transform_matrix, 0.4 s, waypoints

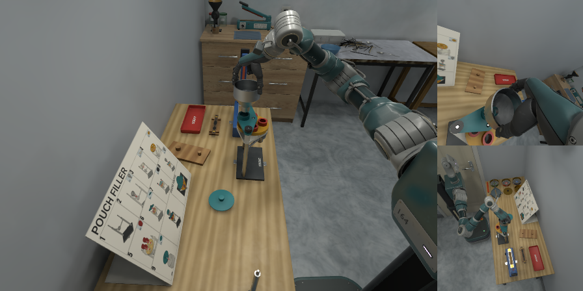R 392 -492 363, -1 -2 -100, 70 -71 1, 87, tips 15 -3 124, 24 99 125, 6 99 125, -10 43 56, -22 42 51. Base. Camera 516 251 734, -3 -76 -65, -100 3 0
matrix: 0.709 0.705 -0.006 0.392 0.705 -0.709 -0.018 -0.492 -0.017 0.009 -1.000 0.363; gripper: 0.087; thumb: 0.015 -0.003 0.124; index: 0.024 0.099 0.125; middle: 0.006 0.099 0.125; ring: -0.010 0.043 0.056; little: -0.022 0.042 0.051
base: 0.000 0.000 0.000

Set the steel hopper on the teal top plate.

matrix: 0.709 0.705 -0.009 0.394 0.705 -0.709 -0.025 -0.489 -0.025 0.011 -1.000 0.360; gripper: 0.072; thumb: 0.016 0.026 0.124; index: 0.023 0.082 0.127; middle: 0.006 0.084 0.125; ring: -0.010 0.044 0.055; little: -0.021 0.041 0.052
